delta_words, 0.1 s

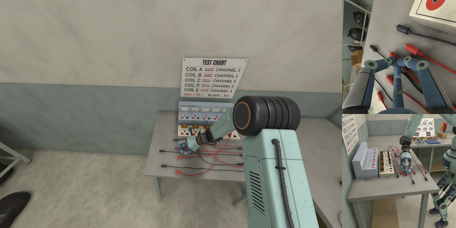R 65 673 424, -67 73 13, 72 68 -15, 4, tips 0 -16 147, 7 0 142, -7 0 142. Base. Camera 691, 0 66 75, 100 0 0

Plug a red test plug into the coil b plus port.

R up 27 open 1t500501499i486497491m514497491
